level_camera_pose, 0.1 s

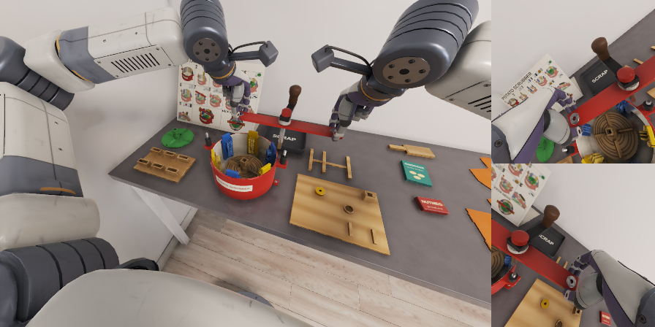R 224 241 338, 0 100 0, 33 0 95, 30, tips 15 25 124, 23 70 125, 7 70 125, -10 42 56, -22 42 51. L -17 240 422, -1 100 0, -33 0 -94, 30, tips 15 -25 124, 23 -70 125, 6 -70 125, -10 -42 56, -22 -42 51. Base. Camera 478, 0 73 68, 100 0 0
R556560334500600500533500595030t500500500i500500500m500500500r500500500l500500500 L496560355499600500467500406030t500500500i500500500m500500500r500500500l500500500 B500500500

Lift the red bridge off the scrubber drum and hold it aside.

R570560333500600500533500594015t502526492i499487496m499487496 L510560354500600500467500406016t502473491i499513497m500513495
